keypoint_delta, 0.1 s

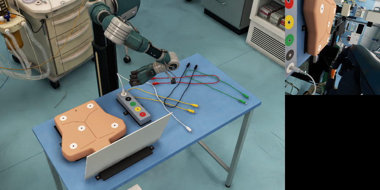R -62 1167 1333, -72 51 47, -55 0 -84, 11, tips 17 28 107, 18 65 107, 6 44 74, -10 40 66, -22 39 59. Base. Camera 1340, -1 69 72, 100 1 0

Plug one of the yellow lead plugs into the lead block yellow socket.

R533467509501530470507532456t500499500i500500500m500500500r500500500l500500501 B500500500
